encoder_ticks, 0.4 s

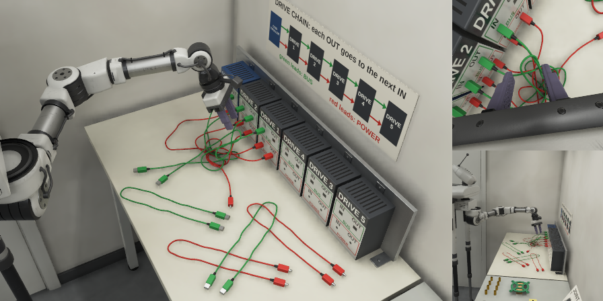R joints -66 94 84 83 -103 -74 25, 840 180 147, 32 -26 -91, -66 -75 -1, 44. Torso joints 615. Base. Camera 337 -820 1053, 32 66 -68, 90 -43 1
1298,3120,2999,2992,879,1202,2327,44,615,0,0,2048

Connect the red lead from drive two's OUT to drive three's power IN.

1334,3054,2963,3010,800,1099,2677,44,616,0,0,2048
